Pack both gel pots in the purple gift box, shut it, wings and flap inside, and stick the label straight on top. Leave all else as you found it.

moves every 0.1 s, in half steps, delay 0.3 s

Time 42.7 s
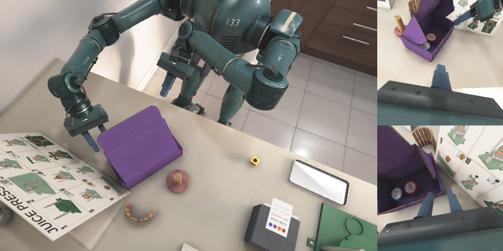C564 R434664307534580451417501445033e429635407 L479654355459568439418500557000e547607329

R508512492500498500497
R518524484502496500496
R519528482
R514526485
R510524486
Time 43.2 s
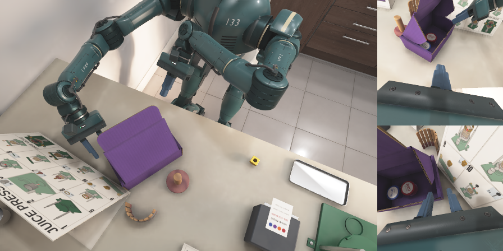C564 R436667305536580452419501441029e432636404 L479654355459568440418500557000e547607329

R507520487
R504512493
R502504499500500500497
hold
R500500500500500500493
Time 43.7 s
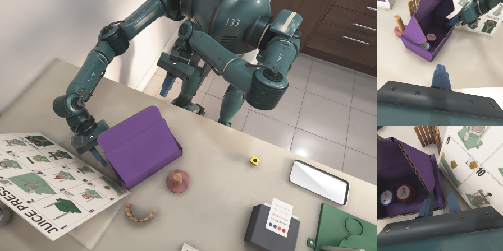C564 R439673301536580452419501441029e436637401 L479654355459568440418500557000e547607329

R500500500
hold
R500500500500500500484
hold
R500500500
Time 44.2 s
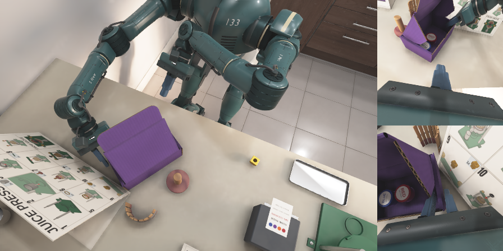C564 R439673301536580452419501441022e436637401 L479654355458568440418500557000e547607329

hold
hold
R500500500500500500500
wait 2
R491500520500512500500
R486500542500522500500
R481500553500524500500
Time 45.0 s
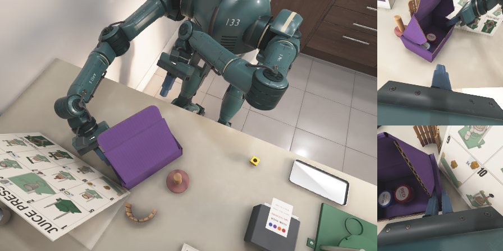C564 R439673301535580452419500441009e436638401 L479654355458568440418500557000e547607329

R485500552500522498500
R485500552500522498500
R485500552500524498500
R488500551502524499500
R490500549502524499500
